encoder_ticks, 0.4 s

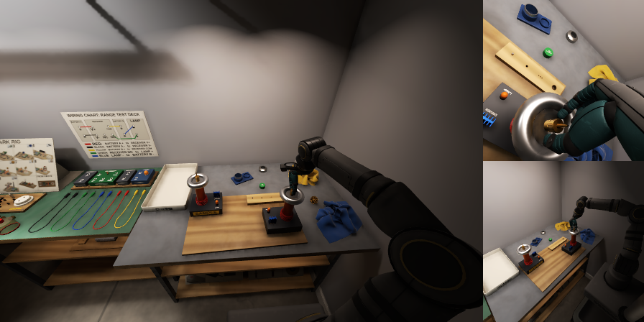R joints 80 32 91 94 -40 68 22, 472 -74 1064, -29 3 -96, 95 -13 -29, 14, tips 12 20 105, 13 58 105, 5 36 62. Torso joints 521. Base. Head -3 34. Camera 28 153 1512, 82 -5 -56, -6 -100 0
2959,2413,3079,3122,1592,2825,2299,14,12,20,105,13,58,105,5,36,62,521,0,0,2048,2009,2439

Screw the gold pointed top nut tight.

2894,2639,3177,3051,1544,2954,1645,15,13,20,105,13,58,105,6,36,62,521,0,0,2048,2008,2439
